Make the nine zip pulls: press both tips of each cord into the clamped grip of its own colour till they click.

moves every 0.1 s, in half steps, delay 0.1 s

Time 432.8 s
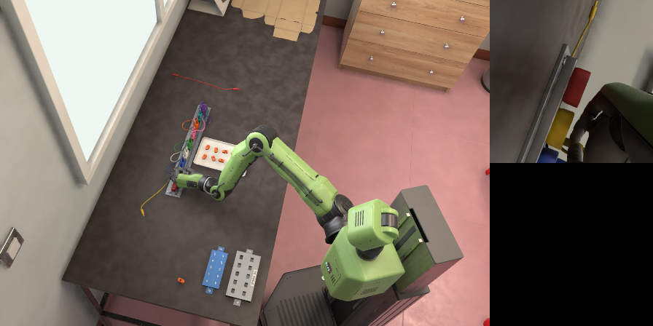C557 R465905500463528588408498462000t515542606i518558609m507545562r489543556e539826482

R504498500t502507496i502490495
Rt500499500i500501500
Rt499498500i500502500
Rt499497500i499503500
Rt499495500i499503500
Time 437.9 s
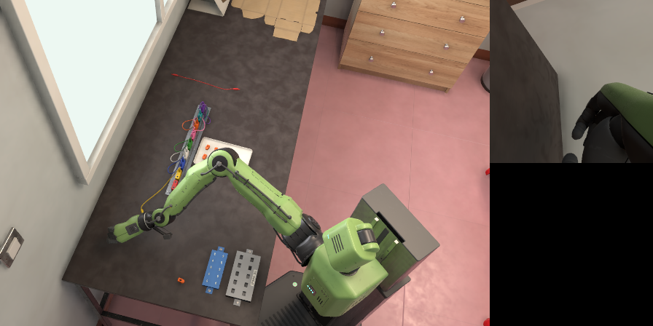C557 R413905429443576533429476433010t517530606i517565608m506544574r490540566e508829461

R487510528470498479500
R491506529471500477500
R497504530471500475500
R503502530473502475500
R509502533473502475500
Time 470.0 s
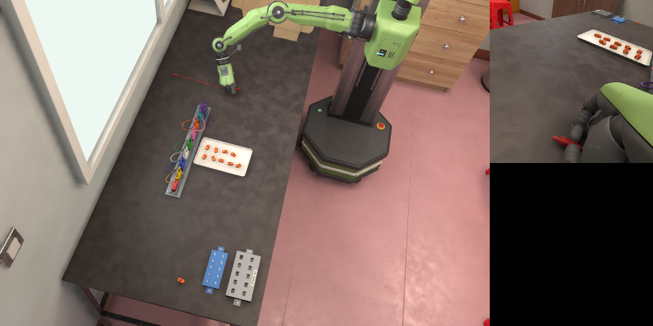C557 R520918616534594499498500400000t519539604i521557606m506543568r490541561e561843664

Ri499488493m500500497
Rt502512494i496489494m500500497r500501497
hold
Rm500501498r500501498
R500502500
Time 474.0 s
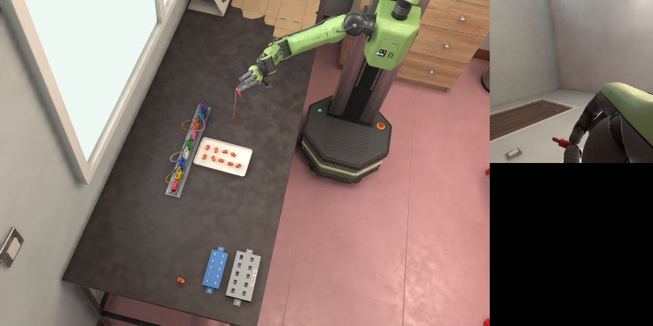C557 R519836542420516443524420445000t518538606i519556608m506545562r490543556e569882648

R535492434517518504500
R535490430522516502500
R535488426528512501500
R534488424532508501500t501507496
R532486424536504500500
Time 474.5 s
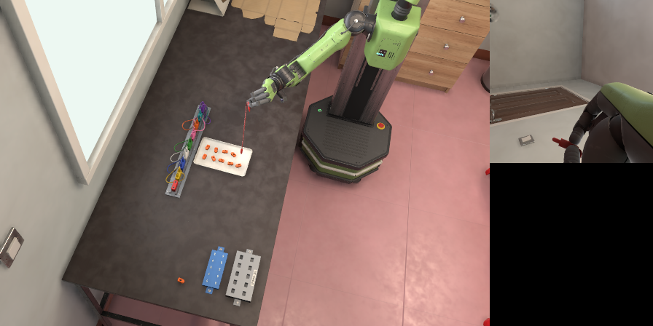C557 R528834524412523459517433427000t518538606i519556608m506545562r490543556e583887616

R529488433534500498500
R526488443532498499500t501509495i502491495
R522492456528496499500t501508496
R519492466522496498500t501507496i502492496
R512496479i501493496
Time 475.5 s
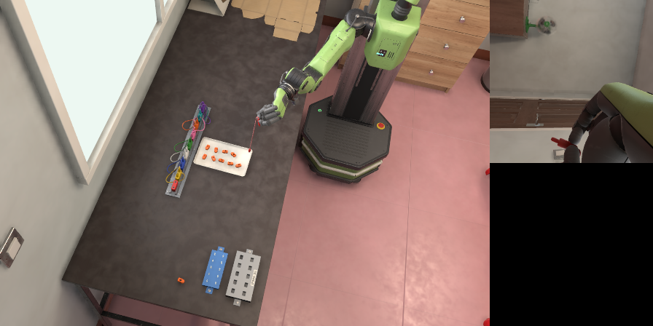C557 R536831506413537467518461410000t518538606i519556608m506545562r490543556e596869593

B502500499
B505500500
B509500500
B514500501
B518500501
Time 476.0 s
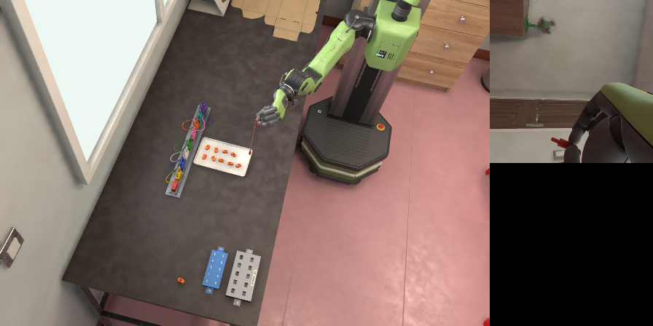C557 R535831504413537467518460410000t518538606i519556608m506545562r490543556e595870591

B522500501
B526500501
B531500501
B534500502
B538500502
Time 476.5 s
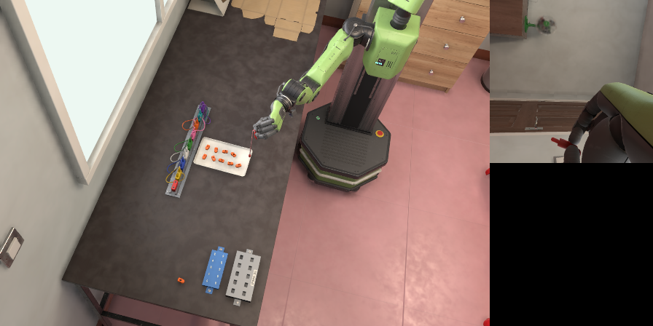C557 R532831490413537466518460410000t518538606i519556608m506545562r490543556e592870578

B542500502
B545500502
B548500502
B552500502
B555500502
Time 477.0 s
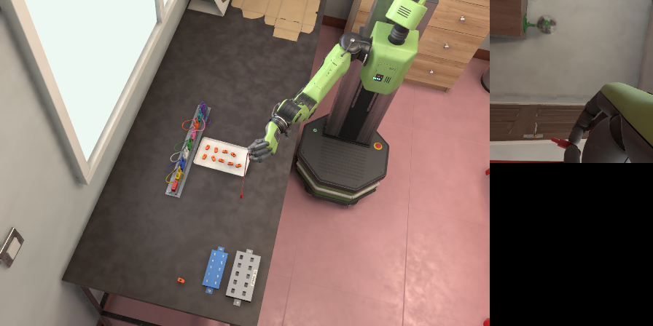C557 R527831466414537466519460410000t518538606i519556608m506545562r490543556e587870555

B558500503
B560500503
B563500503
B565500503
B567500503
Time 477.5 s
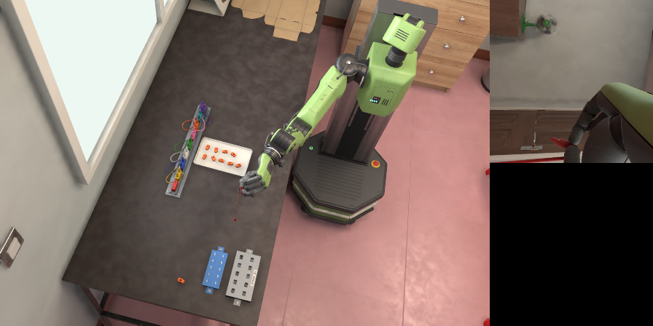C557 R520831433414537465519460410000t517538606i519556608m506545562r490543556e579870524

B569500503
B571500503
B573500503
B573500503
B574500503
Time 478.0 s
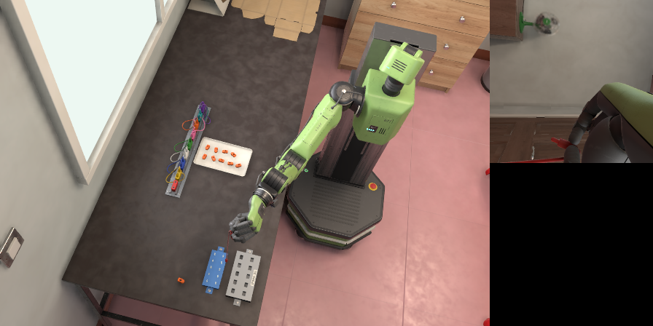C557 R512831394414537464520461410000t517538606i519556608m506545562r490543556e571869486

B576501503
B576501503
B576500502
B576500501
B575500503
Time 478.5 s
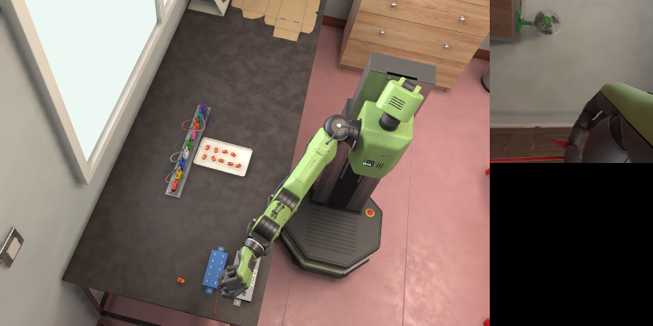C557 R505831352415537463521461411000t517538606i519556608m506545562r490543556e562870445

B575500504
B575500503
B573500503
B572501503
B571501503
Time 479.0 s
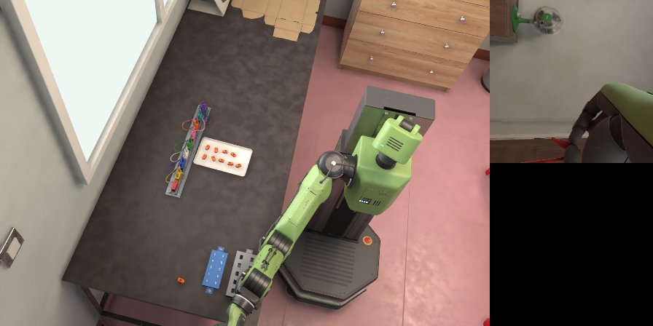C557 R498832311415537462522461411000t517538606i519556608m506545562r490543556e554869405

B569500502
B567500501
B565500502
B563500503
B560500502
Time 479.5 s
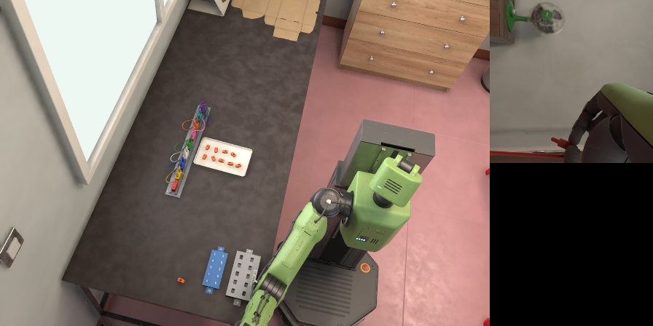C557 R492831274415537462523461411000t517538606i519556608m506545562r490543556e547869367

B557500503
B555500502
B552500502
B548500502
B545500502
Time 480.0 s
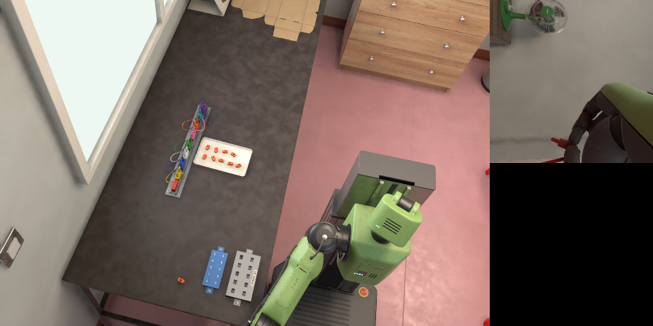C557 R487832243416537461524461411000t517538606i519556608m506545562r490543556e542869336

B541500502
B538500502
B534500502
B530500501
B525500501
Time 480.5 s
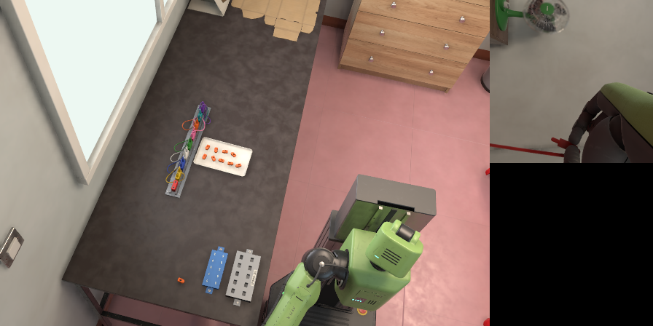C557 R484832222416537460524461411000t517538606i519556608m506545562r490543556e538869314

B521500501
B518500501
B514500500
B509500500
B504500500
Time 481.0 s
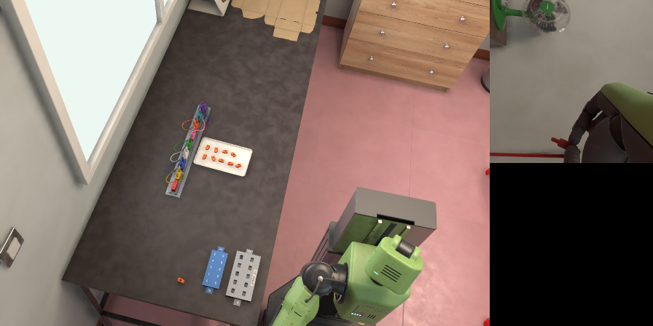C557 R483832211416537460525461411000t517538606i519556608m506545562r490543556e536869303

B501500498
B500500491
B500500482
B500500473
R498500502 B500500465
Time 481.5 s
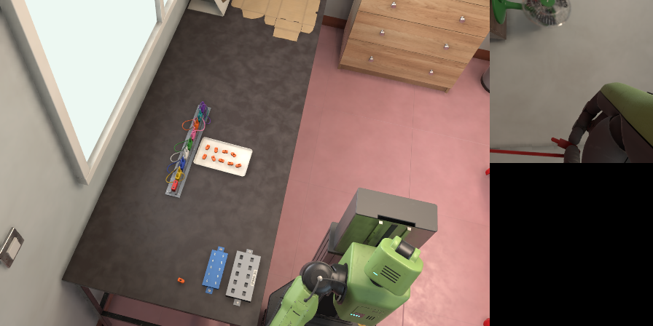C557 R477831216415537463522461411000t517538606i519556608m506545562r490543556e534870304

B500500457
B500500450
R498498502 B500500443
B500500437
B500500431
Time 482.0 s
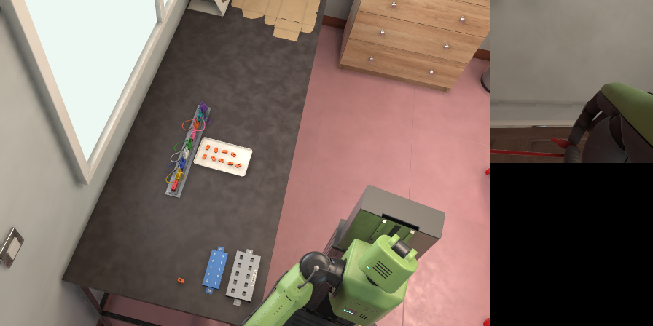C557 R449831246409537479505461408000t517538606i519556608m506545562r490543556e523870321

R500500500500500500500 B500500426
B500500423
R500500502 B500500421
B500500418
B500500417
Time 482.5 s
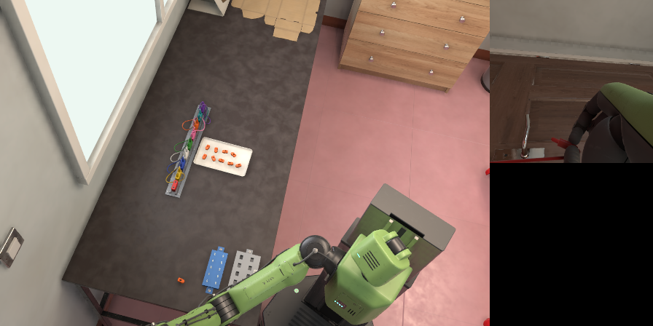C557 R419831301407537506479461411000t517538606i519556608m506545562r490543556e510870352

B500500418
B500500419
B500500421
B500500423
B500500428
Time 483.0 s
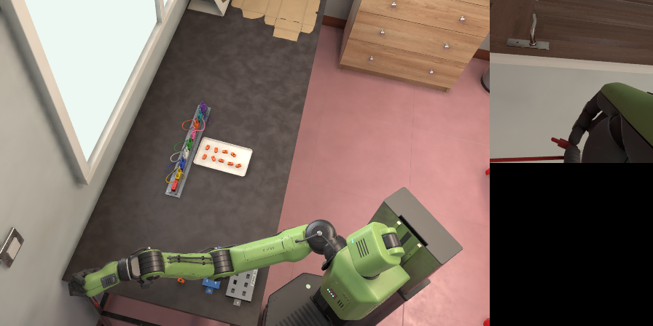C557 R405831368413537534453461421000t517538606i519556608m506545562r490543556e507870388

B500500433
R502498498 B500500439
B500500445
B499500452
B499500460
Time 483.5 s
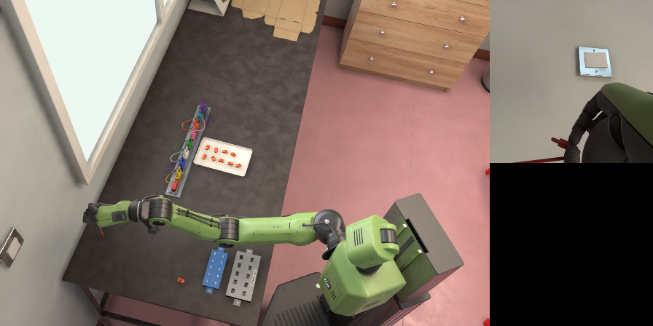C557 R408831420424537553436461434000t517538606i519556608m506545562r490543556e512870417

R500500498 B500500469
B501500477
B500500486
R500500496500500500500 B500500494
hold
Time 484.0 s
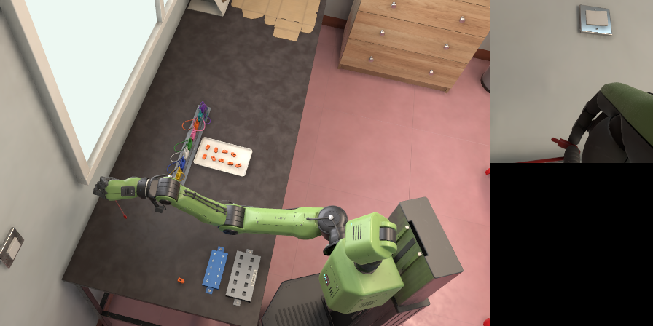C557 R412832439429537559430461441000t517538606i519556608m506545562r490543556e517870429

R500498498
hold
hold
hold
hold
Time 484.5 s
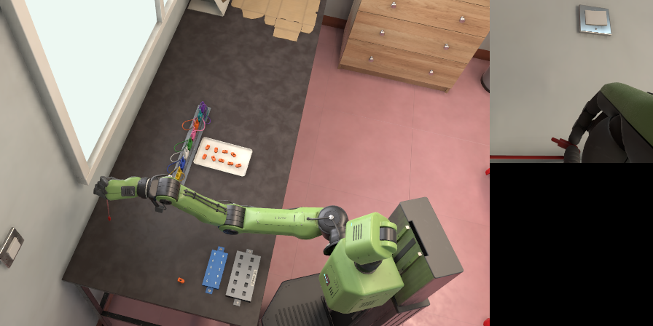C557 R412831439429537559430460440000t517538606i519556608m506545562r490543556e517869429

hold
hold
hold
hold
hold
